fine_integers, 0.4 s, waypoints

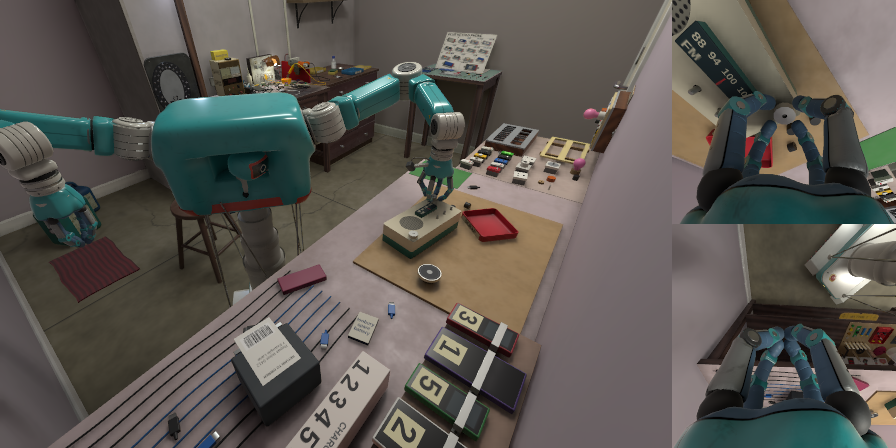R 368 -318 177, 0 0 -100, 3 100 0, 5, tips 0 -9 124, 9 0 124, 0 9 123, -9 0 123. L 237 568 87, 0 0 -100, -72 -70 0, 30, tips 0 22 123, 22 0 123, 0 -22 123, -22 0 123. Base. Camera 984 138 598, -79 13 -60, 18 98 -2
36847,-31820,17666,420,31412,78,468,0,-904,12353,937,0,12367,0,903,12336,-943,0,12276,23735,56797,8694,28921,-12211,37,3008,0,2178,12264,2175,0,12329,0,-2170,12318,-2192,0,12302,0,0,0

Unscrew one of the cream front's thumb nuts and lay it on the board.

36856,-31809,17727,424,31408,80,407,0,-875,12342,981,0,12338,0,919,12267,-914,0,12265,23686,56803,8553,23510,-20797,1,3000,0,2106,12269,2187,0,12325,0,-2182,12314,-2136,0,12296,-15,1,-1
